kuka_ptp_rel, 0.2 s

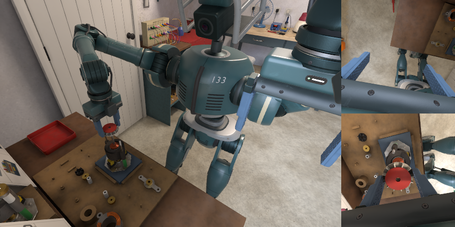R joints 125 52 -112 120 -69 85 -27, 377 -205 218, 0 0 -100, -100 1 0, 59. L joints 156 43 -123 89 -45 109 -140, 380 258 448, 0 0 -100, 0 -100 0, 110. Torso joints 376. Base. Camera 635 229 640, -65 -45 -61, -58 82 1

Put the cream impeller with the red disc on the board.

R: PTP_REL {A1 -2.31, A2 -3.52, A3 0.50, A4 -6.56, A5 -0.35, A6 -0.04, A7 -2.98}
R: GRIP(47.8)
L: PTP_REL {A1 -0.06, A2 0.00, A3 -0.02, A4 -0.05, A5 -0.03, A6 -0.01, A7 -0.05}
